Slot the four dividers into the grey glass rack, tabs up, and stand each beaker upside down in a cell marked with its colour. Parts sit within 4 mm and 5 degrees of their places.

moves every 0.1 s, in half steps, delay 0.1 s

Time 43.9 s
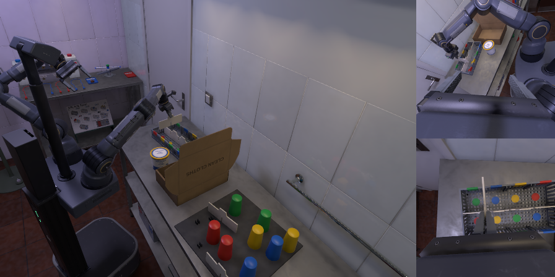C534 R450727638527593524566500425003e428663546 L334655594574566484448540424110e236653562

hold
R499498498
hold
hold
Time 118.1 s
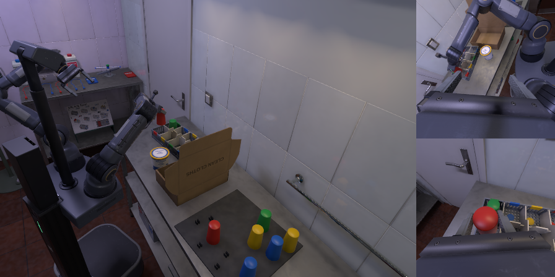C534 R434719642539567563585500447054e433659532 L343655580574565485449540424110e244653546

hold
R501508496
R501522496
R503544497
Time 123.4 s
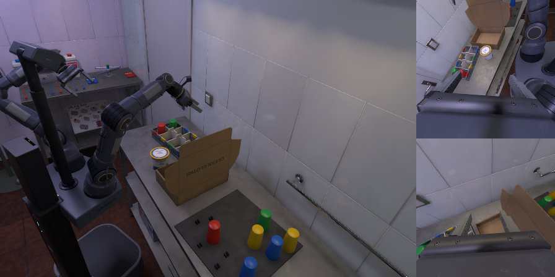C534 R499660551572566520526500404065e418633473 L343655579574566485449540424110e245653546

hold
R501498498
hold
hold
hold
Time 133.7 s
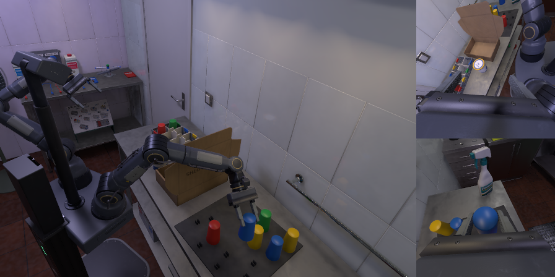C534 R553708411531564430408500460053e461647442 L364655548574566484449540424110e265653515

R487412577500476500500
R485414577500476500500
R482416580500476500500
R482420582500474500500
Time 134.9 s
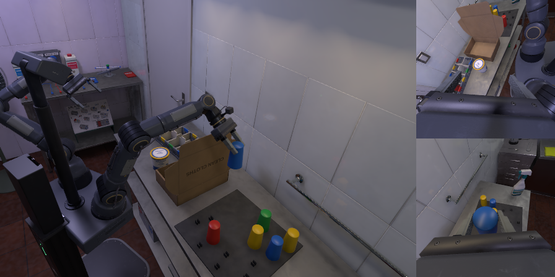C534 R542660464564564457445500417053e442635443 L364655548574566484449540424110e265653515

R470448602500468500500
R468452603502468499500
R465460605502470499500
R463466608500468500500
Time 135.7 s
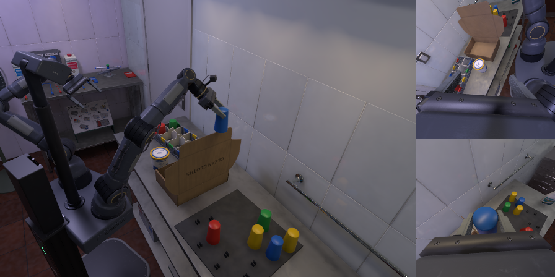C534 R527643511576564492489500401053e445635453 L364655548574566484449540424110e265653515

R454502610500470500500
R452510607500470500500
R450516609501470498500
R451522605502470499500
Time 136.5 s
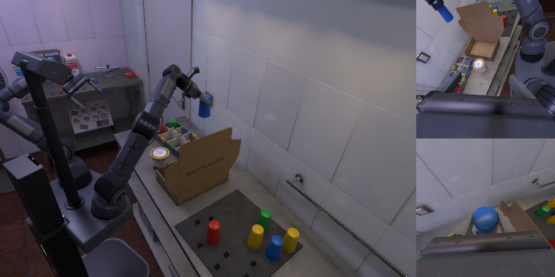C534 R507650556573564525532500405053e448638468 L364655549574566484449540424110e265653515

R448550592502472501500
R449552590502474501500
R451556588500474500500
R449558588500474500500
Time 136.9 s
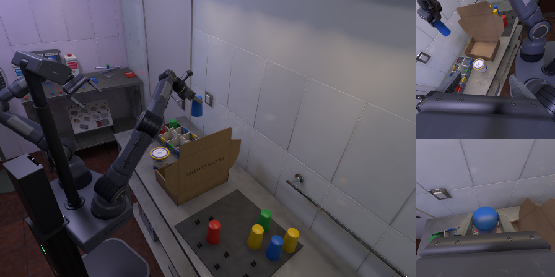C534 R496661576566564538550500413053e449641476 L364655549574566484449540424110e265653515

R450562584500474500500
R451564580502474501500
R451568580502474501500
R450570578500476500500
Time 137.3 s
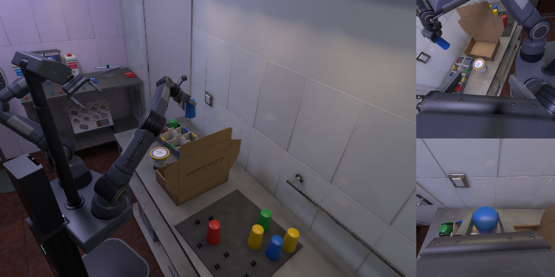C534 R486675594558564550565500424053e451646485 L363655549574566484449540424110e265653515

R451572576500478500500
R451576576500478500500
R455578573502478501500
R456578569502478501500
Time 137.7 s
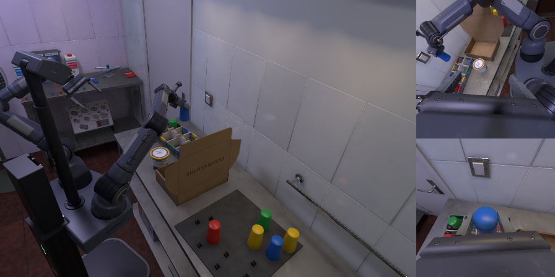C534 R476691610549565558576500436053e451653496 L363655549574566484449540424110e265653515

R455580567500480500500
R456580563500480500500
R460578556502482499500
R469570545502486499500
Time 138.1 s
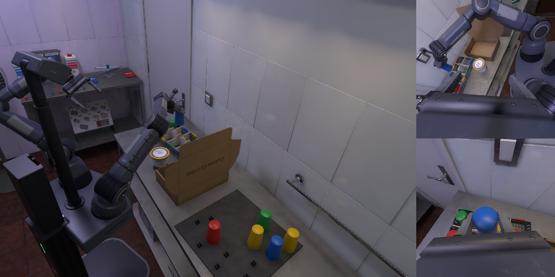C534 R467708625540565565585500448053e451663507 L363655549574566484449540424110e265653515

R477554531500490500500
R488536515500494500500
R495516505
hold
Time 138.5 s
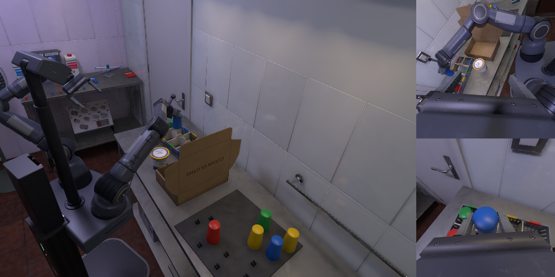C534 R463719631536564568588500453053e450670514 L363655549574566484449540424110e265653515

hold
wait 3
R502498492
hold
hold
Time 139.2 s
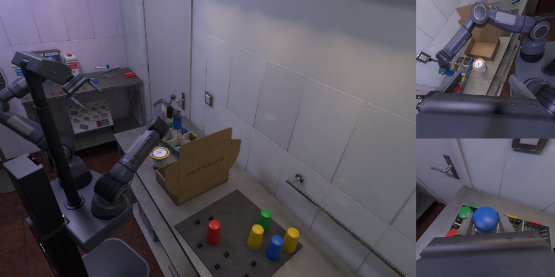C534 R463719631536564568588500453053e450670514 L363655549574565484449540424110e265653515

hold
R508498508
R515502523
R521522537
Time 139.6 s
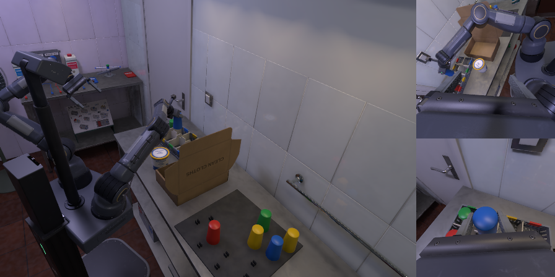C534 R464719631536564568588500453053e450671514 L363655549574565484449540424110e265653515

R523546544
R519578530
R508598510502498501500
R503598497
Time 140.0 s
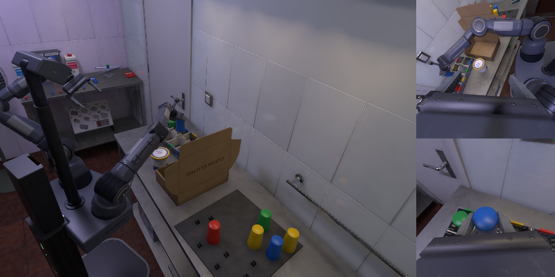C534 R468731640536564567588500453053e447682522 L363655549574566484449540424110e265653515

R501586496
R499560496
R499538496
R501514496
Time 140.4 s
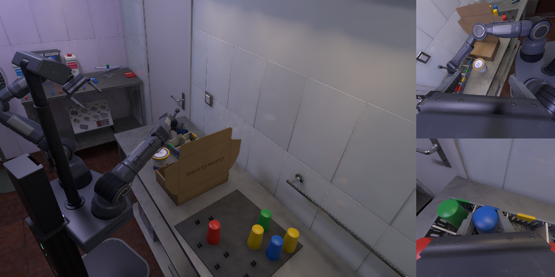C534 R468746639535564568589500454053e449689523 L363655549574566484449540424110e265653515

hold
hold
hold
R499500498500500500511
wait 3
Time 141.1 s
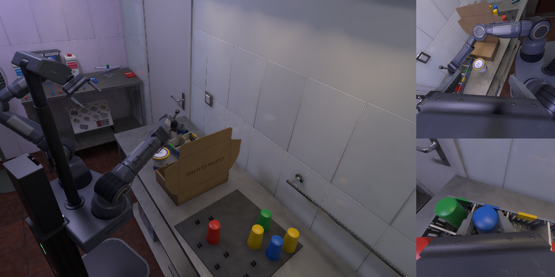C534 R468748639535564568589500454053e449690524 L363655549574565484449540424110e265653515

hold
hold
R501494496
R501484496
R502468494
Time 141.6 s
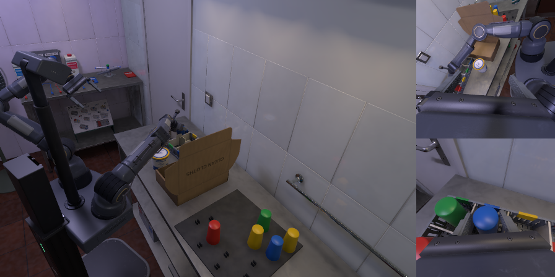C534 R468749639535564568589500454064e449690524 L363655549574565484449540424110e265653515

R504444486500504500500
R509422473500508500500
R516408455500512500500
R525408436500518500500
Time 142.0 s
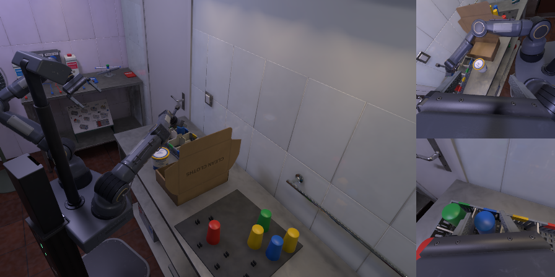C534 R468740638537564568588500452064e450683521 L363655549574565484449540424110e265653515

R531408425500522500500
R534412422500524500500
R534414420500526500500
R535416418502528499500
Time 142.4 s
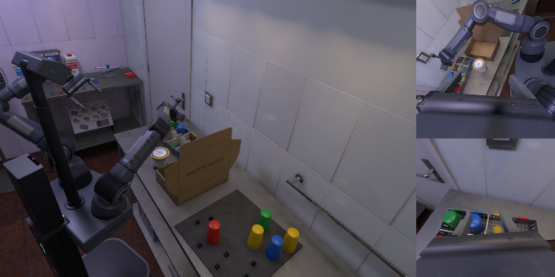C534 R473722625545564563581500441064e452668510 L363655549574565484449540424110e265653515

R536416414502530499500
R538418413501530498500
R540422413501532498500
R541422412501532498500
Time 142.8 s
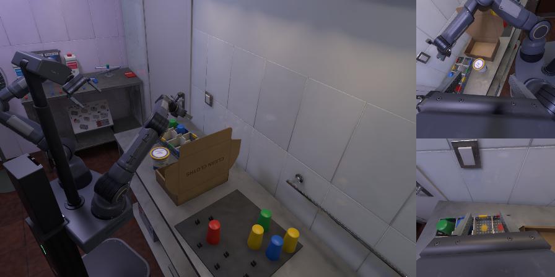C534 R482703607559562552566501425064e451655499 L363655549574565484449540424110e265653515

R541426410501534498500
R542428408501534496500
R542432408501534496500
R545434404501534498500
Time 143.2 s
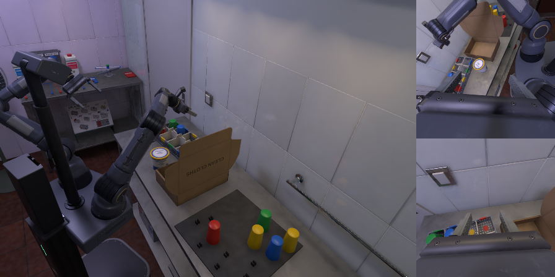C534 R490687588570561537546500411064e449647488 L363655549574565484449540424110e265653515

R545438402501534498500
R548440399501536498500
R547446397501536498500
R549450395501534498500
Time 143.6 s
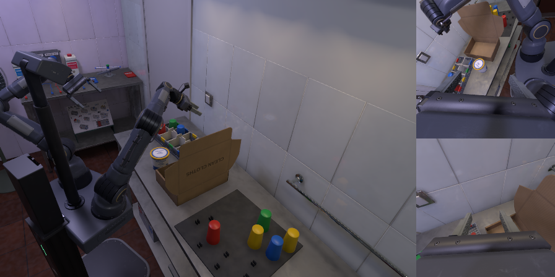C534 R500674569578559519524500403064e448641479 L363655549574565484449540424110e265653515

R549456395499532498500
R552460392499532498500
R550466391501532498500
R550474391500532500500
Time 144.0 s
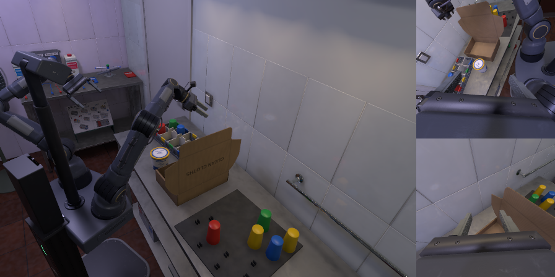C534 R510665547581558500500500400064e447638471 L364655549574566484449540424110e265653515

R553482390500530500500
R553488390500528500500
R553496390500526500500
R553504390499524502500
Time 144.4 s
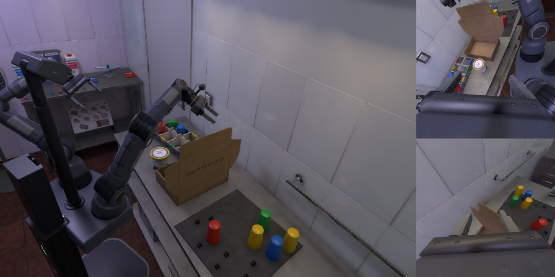C534 R521661525580558483479500402064e446637463 L364655549574566484449540424110e265653515

R552514394499522502500
R549522395501522502500
R549530397501520502500
R550534398501516502500
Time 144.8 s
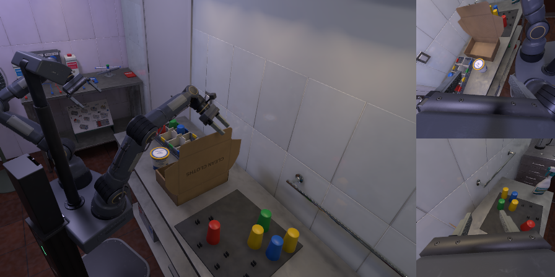C534 R531663506575559472465500406064e446636455 L364655548574566484449540424110e265653515

R549544403501510502500
R546548407501504502500
R545556409501500504500
R544558413501498502500
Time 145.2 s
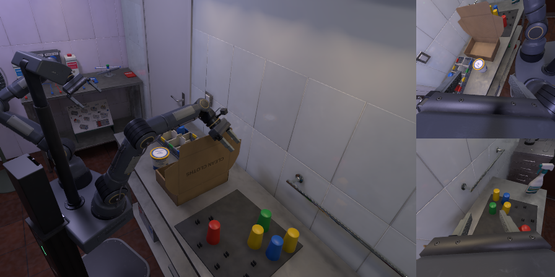C534 R543673483571561465456500410064e445636449 L364655548574566484449540424110e265653515

R543564416501496502500
R541568418503496503500
R538574419503496505500
R535576425
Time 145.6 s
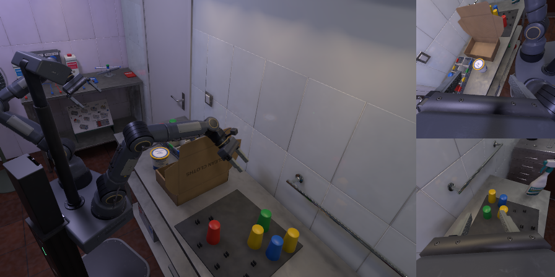C534 R552686465570563467457500410064e445636445 L364655548574566484449540424110e265653515

R534580426501498502500
R534584428501498502500
R533584432501496502500
R531590432
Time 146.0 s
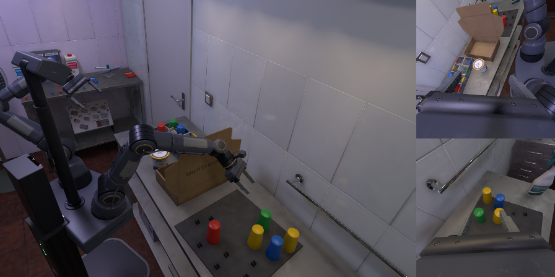C534 R560703450569565469459500409064e450639443 L364655548574566484449540424110e265653515

R527588437501498502500
R524590442
R521586446
R518580457
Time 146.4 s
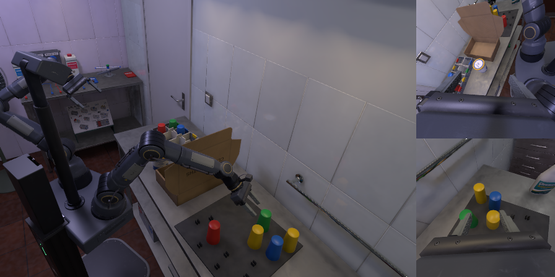C534 R566720438568567471460500408064e459645443 L364655548574566484449540424110e265653515

R510560470
R504538485
R500516494
hold
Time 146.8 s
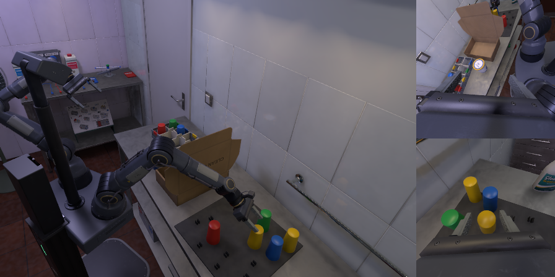C534 R570736430568567471460500408064e466651444 L364655548574566484449540424110e265653515

hold
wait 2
R498498501
R495498503
hold
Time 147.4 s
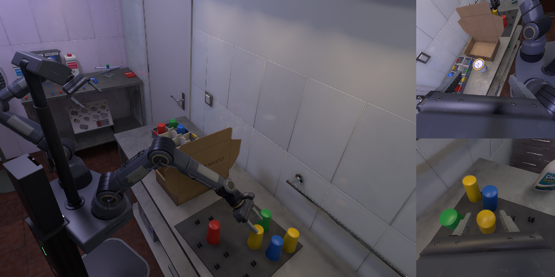C534 R569737430568567471460500408064e466651444 L364655548574566484449540424110e265653515

hold
hold
R501508498
R505520497
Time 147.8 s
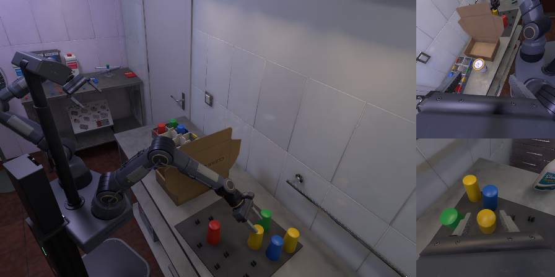C534 R569737430568567471460500408064e466651444 L364655548574566484449540424110e265653515

R509538496e523524500
R512546495e527530501
R510544492e526528505
R507528496e519520507
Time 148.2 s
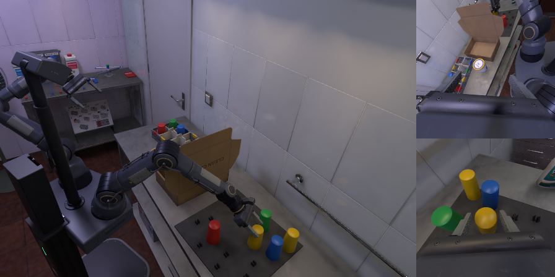C534 R571745429568567471460500408064e470655444 L364655548574566484449540424110e265653515

R502512499e510510503
R500502500e502504501
hold
hold
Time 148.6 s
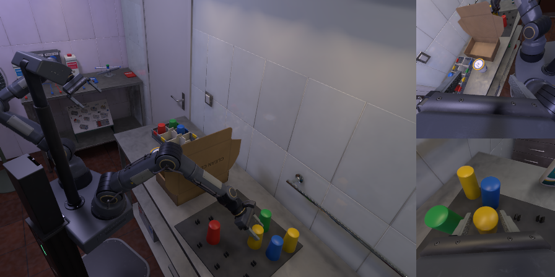C534 R572748429568567470460500408064e472658445 L364655548574566484449540424110e265653515

R498498499500500500497
hold
hold
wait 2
R498498499500500500497
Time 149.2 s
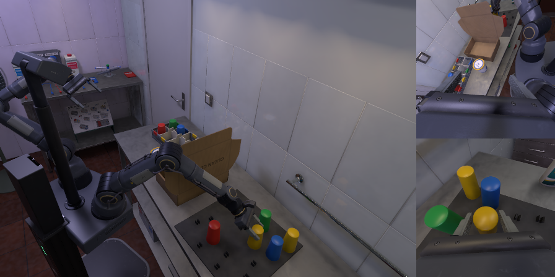C534 R572748429568567470460500408061e472658445 L364655548574566484449540424110e265653515

hold
R498498499500500500497
hold
R498498499500500500497
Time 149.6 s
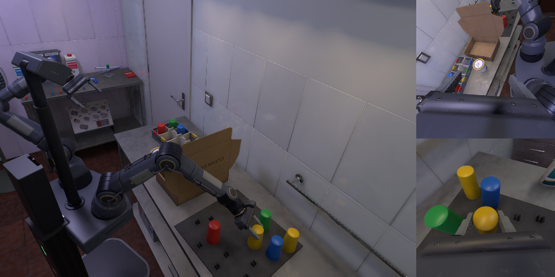C534 R572748429568567470460500408055e472658445 L364655548574566484449540424110e265653515

hold
R498498499500500500497
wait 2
R498496499
R498486499
R498468499
R495440505
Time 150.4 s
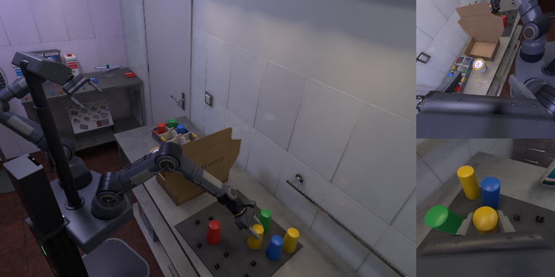C534 R572747429568567471460500408053e472658445 L364655548574566484449540424110e265653515

R491414512
R483400524
R478394535
R475394545
